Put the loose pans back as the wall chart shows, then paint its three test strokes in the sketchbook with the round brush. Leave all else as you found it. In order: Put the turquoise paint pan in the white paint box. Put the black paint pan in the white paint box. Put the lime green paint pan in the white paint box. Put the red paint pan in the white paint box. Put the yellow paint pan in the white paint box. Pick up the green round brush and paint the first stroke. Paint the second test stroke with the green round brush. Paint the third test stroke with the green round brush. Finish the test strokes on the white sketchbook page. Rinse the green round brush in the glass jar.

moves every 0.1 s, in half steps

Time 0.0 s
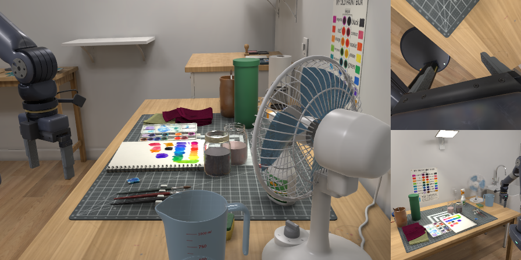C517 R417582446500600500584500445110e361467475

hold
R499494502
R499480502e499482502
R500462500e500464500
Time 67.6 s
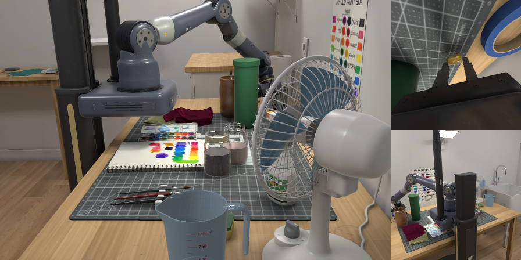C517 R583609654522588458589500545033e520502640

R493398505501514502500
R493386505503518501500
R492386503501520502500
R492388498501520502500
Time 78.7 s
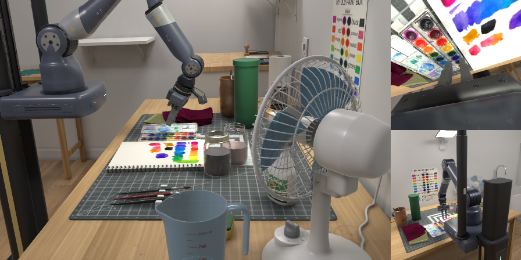C517 R472599590459590513476503403019e457470585

R495496460506538498500
R494496458507536500500
R495498457507538500500
R495498457504538499500
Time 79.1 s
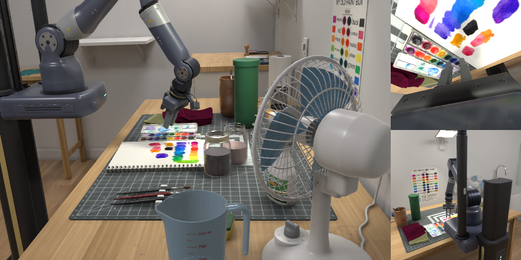C517 R471599580467589530446508416019e455470573

R494498456504538499500
R495500457507538500500
R495500457507538500500
R495498457504536499500
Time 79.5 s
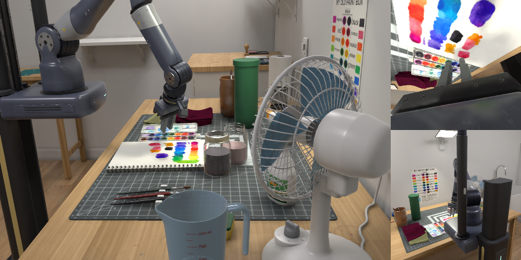C517 R470599571477588542425512435019e452470561

R496498455504536499500
R496498455504538499500
R496498455506538501500
R497498456507538500500
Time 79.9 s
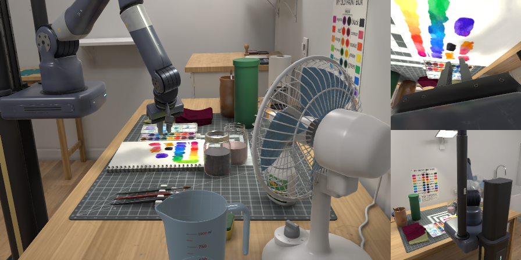C517 R469598562489586549411513456019e447470551

R497498456506538498500
R496498455504538499500
R496498455504536499500
R498498453504536499500
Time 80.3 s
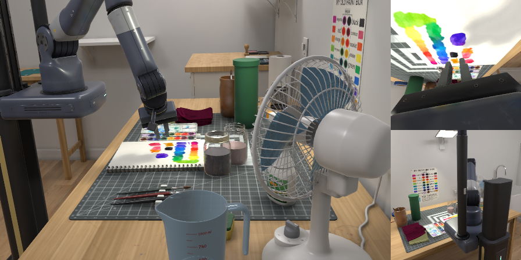C517 R469598551506584555402515488019e441471541

R498498453507538500500
R498500453507538500500
R498500453504538499500
R498498453504538499500
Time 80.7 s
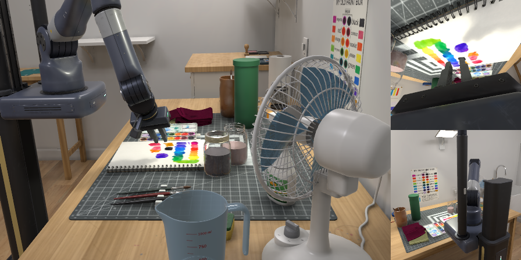C517 R468598542520581555402515513019e435472533

R498498453504538499500
R498498453504536499500
R498498453507536500500
R498498451507538500500
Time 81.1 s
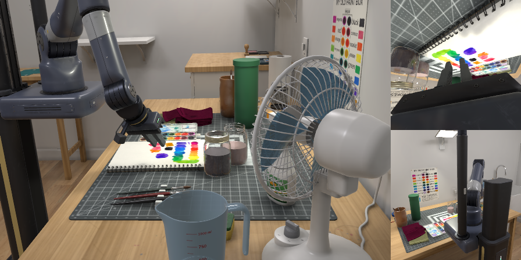C517 R468598530537579550411514544019e429473527

R495498450504538499500
R495498450504538499500
R497498452504538499500
R498498451504538499500
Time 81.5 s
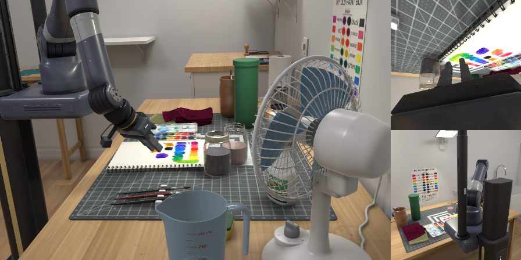C517 R467598520549577541425512565019e423473523

R498498451504538499500
R495498450507538500500
R495498450507538500500
R494500448504538499500
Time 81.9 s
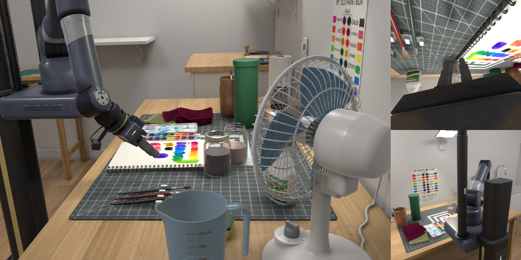C517 R466598509559575530447508584019e418474519

R494500448504538499500
R495498450504538499500
R494498448504538499500
R494498448504538499500
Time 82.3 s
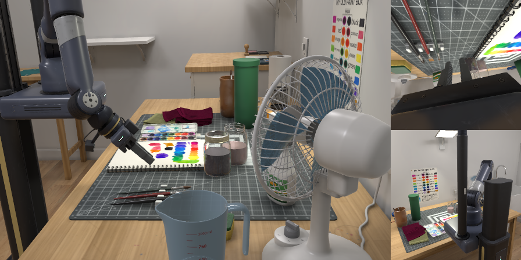C517 R465598496566574512477504597019e414475517

R494502451506538501500
R495510457506536501500
R495536465504532499500
R497560473503526498500
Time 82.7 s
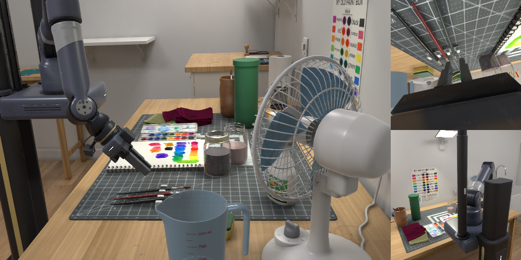C517 R464603488567574499502500600019e414478515

R498546487
R498514497500504500500
R498498501
hold
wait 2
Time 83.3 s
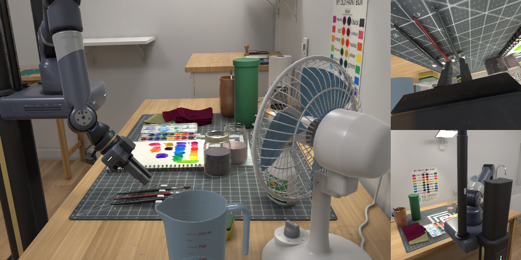C517 R464607486567574496506500600019e414483512

hold
R502498503
hold
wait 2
R501516504
